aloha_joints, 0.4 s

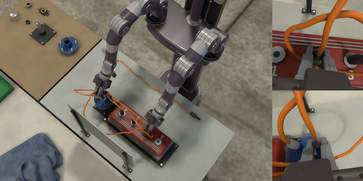R joints 5 46 41 78 -14 -30 6, 594 -204 161, 69 6 -72, 8 -100 -1, 17. L joints -3 39 55 70 -2 -27 1, 576 157 150, 67 -6 -74, -8 -100 0, 21. Torso joints 889. Base. Camera 989 453 1852, -31 -27 -91, -63 77 -1
[-0.053, 0.687, 0.959, 1.222, -0.044, -0.469, 0.022, 0.23, 0.079, 0.801, 0.723, 1.363, -0.240, -0.525, 0.098, 0.18, 0.889, 0.000, 0.000, 0.000]

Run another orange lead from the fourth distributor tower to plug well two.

[-0.050, 0.736, 0.954, 1.187, -0.048, -0.477, 0.024, 0.00, 0.078, 0.796, 0.723, 1.367, -0.237, -0.522, 0.095, 0.01, 0.889, 0.000, 0.000, 0.000]
